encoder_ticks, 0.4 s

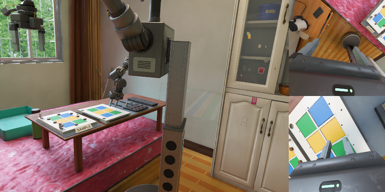R joints 61 38 -104 112 -69 -56 25, 433 -285 866, 37 -16 -92, -66 -74 -14, 36. L joints -16 133 16 105 -72 38 123, 421 506 1311, 0 0 -100, 0 -100 0, 110. Torso joints 887. Base. Camera -243 1154 1337, 27 -93 -24, -96 -29 5
2747,2485,860,3324,1260,1409,2328,36,1865,3561,2227,3240,1227,2480,3451,110,887,0,0,2048

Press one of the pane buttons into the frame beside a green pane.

2676,2728,897,3411,1431,1487,2356,36,1865,3561,2227,3242,1227,2479,3452,110,887,0,0,2048
